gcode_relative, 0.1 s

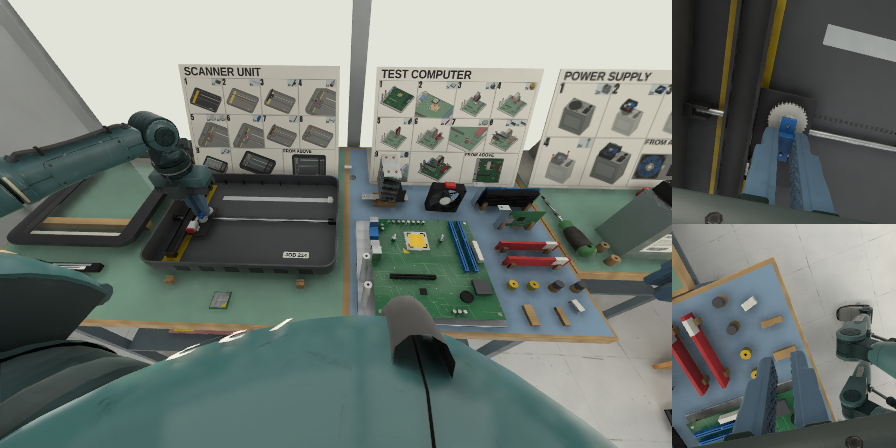R 358 -378 182, 0 0 -100, -100 -6 0, 13. L 434 445 44, 0 0 -100, 20 -98 0, 11. Base. Head 14 50. Camera 104 19 494, 62 15 -77, 24 -97 0

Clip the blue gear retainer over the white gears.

T2 G91 G1 X0.0 Y0.1 Z-0.6 A-0.1 B0.1 C0.1 S24.8
